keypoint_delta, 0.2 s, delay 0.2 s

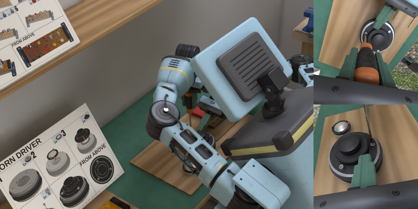R 74 1293 1553, -54 53 -65, -77 -1 64, 0. L 34 1153 1532, -1 100 -1, 89 0 -46, 29. Base. Camera 1360, -4 60 80, 100 7 0

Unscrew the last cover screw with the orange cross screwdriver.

R499505499503503501503504501 L499500499460501506542501500 B500500500
